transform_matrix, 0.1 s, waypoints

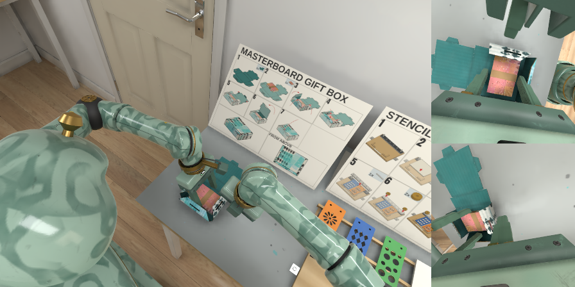R 451 -94 46, 1 20 -98, -2 -98 -20, 0. L 445 -5 33, -1 -35 -94, -100 0 1, 64. Base. Camera 176 -185 748, 49 30 -82, 59 -81 6
right matrix: 1.000 -0.015 0.012 0.451 -0.017 -0.979 0.202 -0.094 0.009 -0.202 -0.979 0.046; gripper: 0.000
left matrix: 0.008 -1.000 -0.009 0.445 -0.938 -0.005 -0.347 -0.005 0.347 0.011 -0.938 0.033; gripper: 0.064
base: 0.000 0.000 0.000

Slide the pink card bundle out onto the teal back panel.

left matrix: 0.007 -1.000 -0.007 0.443 -0.938 -0.004 -0.346 -0.005 0.346 0.009 -0.938 0.027
